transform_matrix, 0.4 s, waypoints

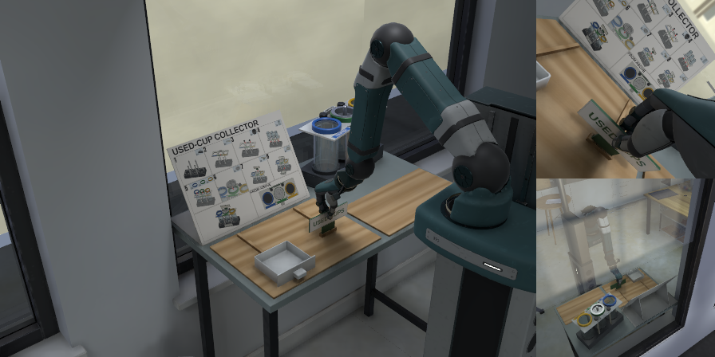R -5 -473 78, -7 0 -100, -7 -100 1, 0, tips 15 38 125, 21 54 125, 4 53 126. Base. Camera 1150 532 1077, -59 -64 -50, -73 69 -3
matrix: 0.995 -0.070 -0.069 -0.005 -0.070 -0.998 -0.001 -0.473 -0.068 0.006 -0.998 0.078; gripper: 0.000; thumb: 0.015 0.038 0.125; index: 0.021 0.054 0.125; middle: 0.004 0.053 0.126
base: 0.000 0.000 0.000

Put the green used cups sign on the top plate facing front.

matrix: 0.995 -0.070 -0.069 -0.005 -0.071 -0.997 -0.001 -0.474 -0.069 0.006 -0.998 0.094; thumb: 0.016 0.051 0.120; index: 0.021 0.047 0.122; middle: 0.004 0.047 0.123
